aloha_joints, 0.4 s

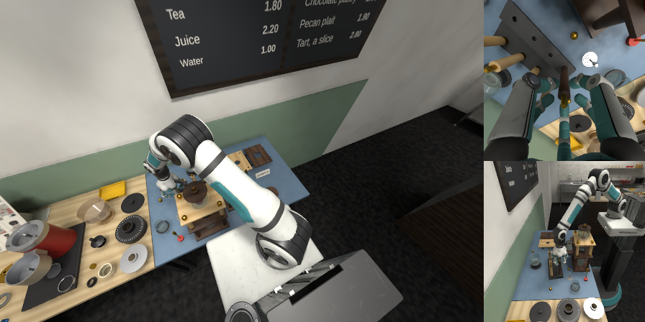R joints -33 48 92 0 40 -55, 548 316 166, 0 0 -100, 2 100 0, 37, tips 0 -26 146, 25 -9 147, 16 21 147, -16 22 147, -25 -8 146. Torso joints 852. Base. Head -25 52. Camera 11 158 972, 56 -26 -79, -42 -91 0
[-0.575, 0.845, 1.602, -0.007, 0.692, -0.965, 0.23, 0.000, -0.026, 0.146, 0.025, -0.009, 0.147, 0.016, 0.021, 0.147, -0.016, 0.022, 0.147, -0.025, -0.008, 0.146, 0.852, 0.000, 0.000, 0.000, -0.436, 0.907]

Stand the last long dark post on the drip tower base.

[-0.576, 0.861, 1.598, -0.008, 0.678, -0.964, 0.23, 0.000, -0.026, 0.147, 0.024, -0.008, 0.147, 0.014, 0.020, 0.147, -0.015, 0.020, 0.147, -0.024, -0.008, 0.146, 0.852, 0.000, 0.000, 0.000, -0.436, 0.907]
